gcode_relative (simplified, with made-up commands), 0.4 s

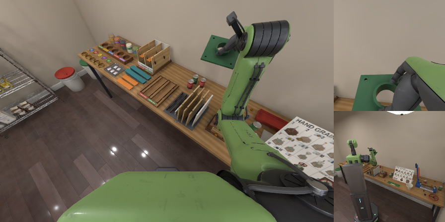R 576 -233 557, 58 25 -78, 65 -72 24, 34, tips 14 13 124, 14 80 125, 6 45 63, -10 43 56. Base. Head 0 58. Camera 120 -1 803, 53 0 -85, 0 -100 0

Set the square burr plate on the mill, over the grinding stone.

G91 G1 X0.0 Y0.5 Z0.5 A0.0 B0.0 C0.0 S18.6
M100 (base) 0.0 0.0 -8.8
